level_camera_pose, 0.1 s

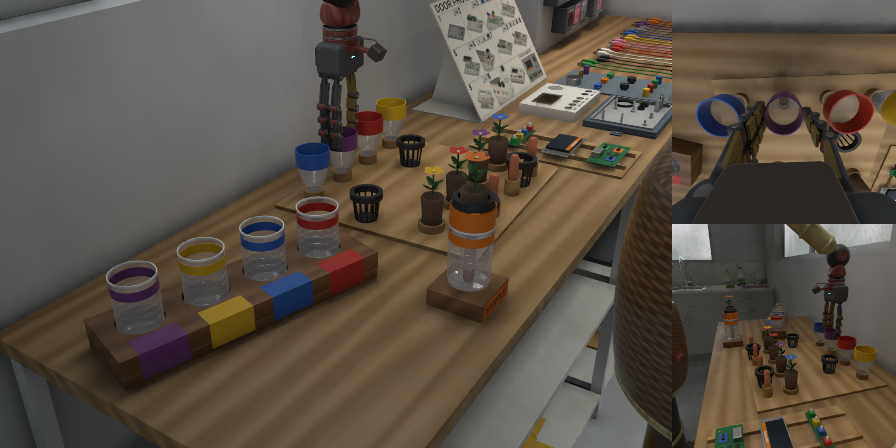R -2 505 1330, -1 100 0, 53 1 85, 60. Base. Camera 614, -1 47 88, 100 3 0
R499626582499600500553501585060 B500500500

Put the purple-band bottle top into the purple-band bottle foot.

R500626582499600500553501585054
